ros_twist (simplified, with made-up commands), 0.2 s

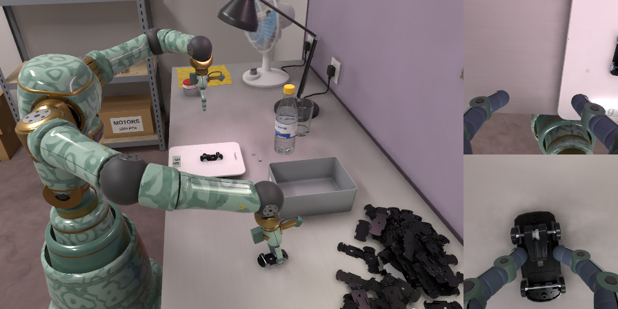R 527 -362 13, 17 4 -98, 20 -98 0, 17, tips 0 -14 97, 0 13 97. L 409 131 140, 0 0 -100, -1 -100 0, 41, tips 0 26 96, 0 -26 97. Camera 381 -849 619, 9 82 -56, 99 -12 -2

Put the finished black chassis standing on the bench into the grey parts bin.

right_twist: {linear: {x: -0.001, y: -0.003, z: 0.113}, angular: {x: 0.00, y: 0.00, z: 0.00}}
right_gripper: {position: 0.002}
right_thumb: {thumb_x: 0.000, thumb_y: 0.000, thumb_z: 0.000}
right_index: {index_x: 0.000, index_y: 0.000, index_z: 0.000}
left_twist: {linear: {x: 0.000, y: 0.000, z: 0.000}, angular: {x: 0.00, y: 0.00, z: 0.00}}
left_gripper: {position: 0.041}
left_thumb: {thumb_x: 0.000, thumb_y: 0.000, thumb_z: 0.000}
left_index: {index_x: 0.000, index_y: 0.000, index_z: 0.000}
